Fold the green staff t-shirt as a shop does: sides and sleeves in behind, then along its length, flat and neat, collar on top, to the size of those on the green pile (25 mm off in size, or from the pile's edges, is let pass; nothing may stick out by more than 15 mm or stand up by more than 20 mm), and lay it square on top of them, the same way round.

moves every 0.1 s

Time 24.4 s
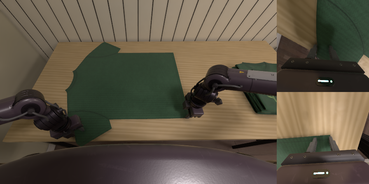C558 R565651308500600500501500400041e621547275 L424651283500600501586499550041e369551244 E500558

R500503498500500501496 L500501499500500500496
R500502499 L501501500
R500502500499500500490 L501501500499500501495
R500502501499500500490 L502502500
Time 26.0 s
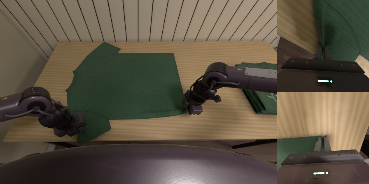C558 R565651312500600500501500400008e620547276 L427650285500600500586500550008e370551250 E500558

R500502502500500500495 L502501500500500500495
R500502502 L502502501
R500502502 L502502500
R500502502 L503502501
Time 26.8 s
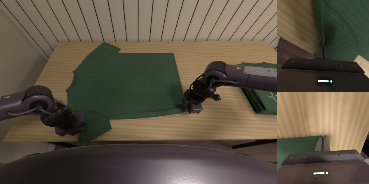C558 R565651313500600500501500400004e620547277 L429650286500600500586500550004e370551253 E500558

L501502499
hold
R501502500
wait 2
R501501500 L501498500500498500500
R501499500 L501494500500496500500
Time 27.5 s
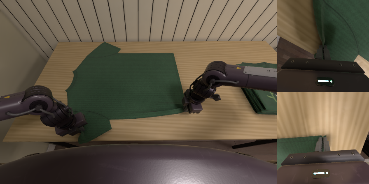C558 R565651313500600500501500400004e620547277 L429650286500600500586500552004e370551252 E500558

R501496500 L500488501500494500500
R500493500499501500500 L500482502500492501500
R500491500 L500480502500491501500
R500491500 L500480502499490500500
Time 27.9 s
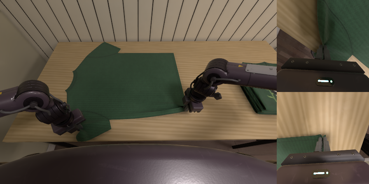C558 R565648314500600500500500400004e620546276 L429643287499600500579500561004e370550251 E500558

R500492501 L500481503500490500500
R501492501 L501482504500491500500
R501492502 L500482507500491500500
R500492503 L500482508500491500500
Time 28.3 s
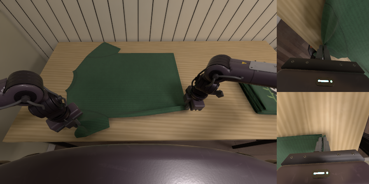C558 R565645314500600500500500400004e620545276 L429635289500600500570500572004e370549250 E500558

R500493503 L500482509500491500500
R500493504 L500482511500490500500
R500492504 L500483512500490500500
R500492505 L500484512500490500500
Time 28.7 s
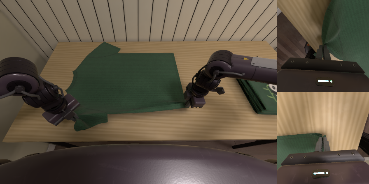C558 R565641316500600499500499400004e620544276 L429627294500600500559500581004e370547253 E500558

R500493505 L500483514500490500500e504480511
R501493505 L500483515500489500500e507477513
R501493506 L500483518500488501500
R500492507 L500483519500489500500
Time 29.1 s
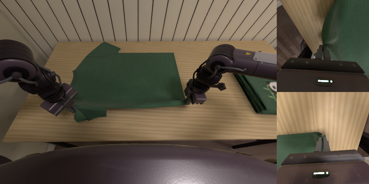C558 R565638319500600500500500400004e619542277 L429620302500600500544500590004e372538257 E500558

R500493508 L500484521500489500500
R500494509 L500486523500488500500e508485516
R500495509 L500489523500488500500e510482516
R500495509 L500491523501488500500e511483515
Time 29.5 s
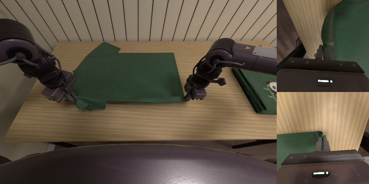C558 R565635323500600499500499400004e618541279 L429614312500600499528501596004e376532263 E500558

R500496509 L500493523501488500500e511486515
R500497509 L500494524500489500500
R500498509 L500495525500489500500
R500498509 L500496526501488500500
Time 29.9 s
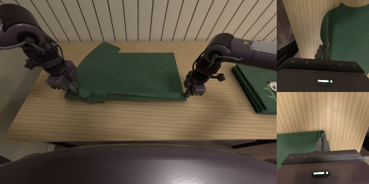C558 R565634328500600499500499400004e616540281 L429611323500600499511501599004e380527270 E500558

R500498510 L500497525501488500500
R500498510 L499497525500489500500
R500498509e494496507 L499498524500489500500
R500499509 L500499524501489501500
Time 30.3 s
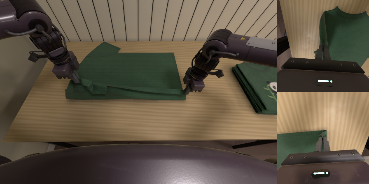C558 R565633332500600499500499400004e614539283 L428610334501600499493501600004e385526276 E500558

R500500509 L500501524501488501500
R501501509 L500503524500488500500
R500502509 L500506524500488500500
R500502509 L500507524501488500500e517501519
